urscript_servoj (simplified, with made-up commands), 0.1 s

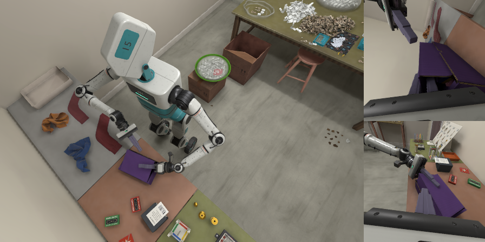R joints 72 34 -92 125 -136 41 34, 389 92 163, 28 74 -61, 94 -35 0, 0. L joints 3 52 -29 98 -37 37 -172, 467 146 106, 47 -87 -13, -37 -6 -93, 11. Torso joints 377. Base. Camera 473 574 1280, -32 -29 -90, -55 83 -7
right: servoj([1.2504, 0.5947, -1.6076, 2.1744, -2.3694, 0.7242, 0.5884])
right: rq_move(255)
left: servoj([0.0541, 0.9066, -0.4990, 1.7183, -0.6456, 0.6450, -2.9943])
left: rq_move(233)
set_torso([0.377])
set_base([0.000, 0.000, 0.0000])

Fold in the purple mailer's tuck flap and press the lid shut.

right: servoj([1.3277, 0.6114, -1.6238, 2.0978, -2.2172, 0.6528, 0.4828])
left: servoj([0.0476, 0.9000, -0.4939, 1.7120, -0.6419, 0.6512, -3.0047])
left: rq_move(254)
set_base([0.000, 0.000, 0.0003])
